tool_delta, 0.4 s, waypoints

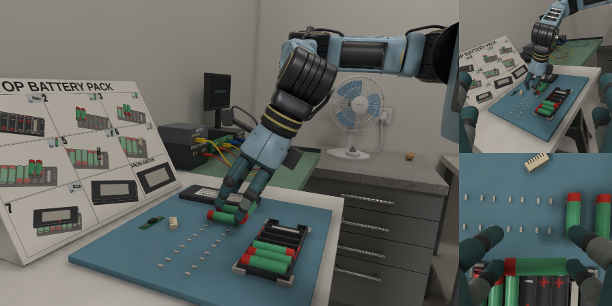R 23 190 498, -39 91 13, 33 0 95, 57, tips 19 -36 131, 19 37 131, -19 38 131, -19 -39 131. L 171 -13 149, -29 7 95, 93 26 26, 112, tips 19 66 131, 19 -66 131, -19 -66 131, -19 66 131. Base. Camera 276, 1 22 98, 100 -4 0

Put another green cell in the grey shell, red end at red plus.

R469485491537508426500t500500500i500500500m500489498r500512498 L500500501500500500500 B500500500
